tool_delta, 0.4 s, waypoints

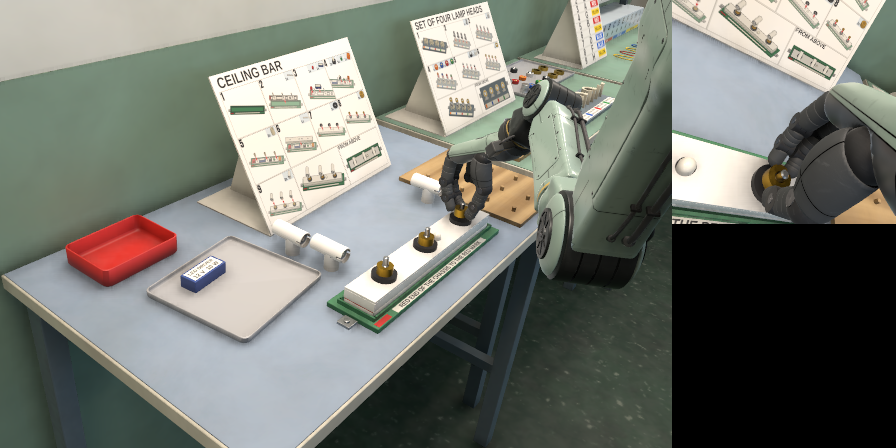R 273 550 1036, 0 100 0, -54 0 84, 20, tips 20 35 148, 31 74 150, 8 73 150, -14 48 78. Base. Camera 624, 4 50 86, 100 -7 0

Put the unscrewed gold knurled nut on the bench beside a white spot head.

R500500494500500500484t501513497i499494498m500494497r500500494 B500500500
